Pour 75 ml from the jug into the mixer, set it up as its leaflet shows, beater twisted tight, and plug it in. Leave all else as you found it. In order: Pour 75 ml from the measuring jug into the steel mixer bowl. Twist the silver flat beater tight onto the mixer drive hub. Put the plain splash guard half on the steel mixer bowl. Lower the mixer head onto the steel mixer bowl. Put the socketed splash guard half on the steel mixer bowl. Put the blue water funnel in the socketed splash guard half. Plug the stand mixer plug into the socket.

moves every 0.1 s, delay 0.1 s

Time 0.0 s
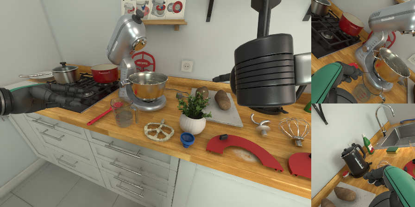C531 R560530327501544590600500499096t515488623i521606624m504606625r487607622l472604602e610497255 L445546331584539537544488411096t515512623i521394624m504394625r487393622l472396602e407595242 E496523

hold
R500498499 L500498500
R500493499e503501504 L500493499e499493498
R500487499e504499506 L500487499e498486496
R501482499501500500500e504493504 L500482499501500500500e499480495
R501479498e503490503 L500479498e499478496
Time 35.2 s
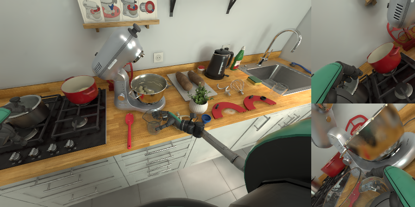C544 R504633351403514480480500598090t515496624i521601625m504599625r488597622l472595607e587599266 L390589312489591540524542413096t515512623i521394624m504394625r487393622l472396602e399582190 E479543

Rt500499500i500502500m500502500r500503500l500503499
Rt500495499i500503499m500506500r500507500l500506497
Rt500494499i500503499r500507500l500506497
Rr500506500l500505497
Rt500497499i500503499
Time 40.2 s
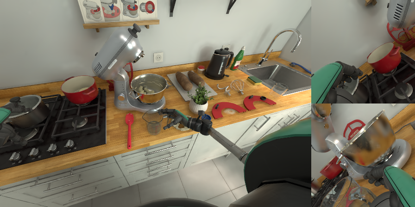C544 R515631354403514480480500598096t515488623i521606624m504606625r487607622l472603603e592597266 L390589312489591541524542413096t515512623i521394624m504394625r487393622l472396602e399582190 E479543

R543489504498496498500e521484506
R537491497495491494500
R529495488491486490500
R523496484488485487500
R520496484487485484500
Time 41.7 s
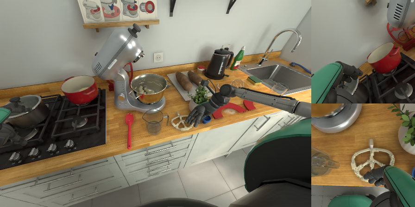C544 R549625342445560443498568573096t515488623i521606624m504606625r488607622l472603603e618553282 L390589312489591540524542413096t515512623i521394624m504394625r487393622l472396602e399582190 E479543

R503498504499515479500
R503500505500517479500
R502501506501518480500
R501501507502518481500
R501502509504519482500
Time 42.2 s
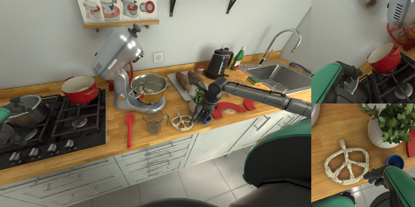C544 R551625345457579457545560566096t515488623i521606624m504606625r488607622l472603603e616554285 L390589312489591540524542413096t515512623i521394624m504394625r487393622l472396602e399582190 E479543

R501503509505520483500
R501503509505519485500
R500503509506518487500
R500505508506516488500
R501505508506515489500
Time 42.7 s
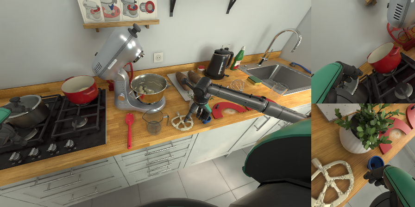C544 R552627351470593479579536550096t515488623i521606624m504606625r488607622l472603603e609563290 L390589312489591540524542413096t515512623i521394624m504394625r487393622l472396602e399582190 E479543

R501505508506515490500
R501504509507515490500
R501505509507515490500
R500505509507515491500
R500505509507514492500
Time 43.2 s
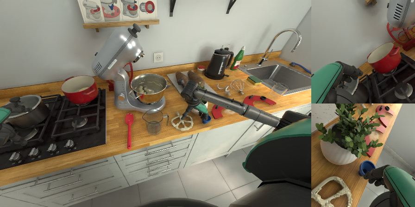C544 R553630357485599497595515528096t515488623i521606624m504606625r488607622l472603603e601571294 L390589312489591540524542413096t515512623i521394624m504394625r487393622l472396602e399582190 E479543

R500504509507513492500
R500503507505510493500
R500502504504507495500
R501502502502504498500
hold
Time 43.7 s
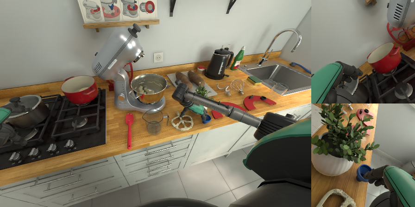C544 R554632361497600508599502511096t515488623i521606624m504606625r488607622l472603603e592576297 L390589312489591540524542413096t515512623i521394624m504394625r487393622l472396602e399582190 E479543

hold
hold
hold
hold
hold
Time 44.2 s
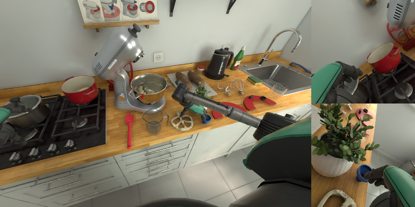C544 R554632361497600508599502510096t515488623i521606624m504606625r488607622l472603603e592576297 L390589312489591541524542413096t515512623i521394624m504394625r487393622l472396602e399582190 E479543

Ri501500500m501501500r500484501l500497501
Ri502500500m502501500r500456492l502470506
Ri503500500r502437464l506443491
Ri502500500r503453447l506442462
Rm501500500r502480455l504469455
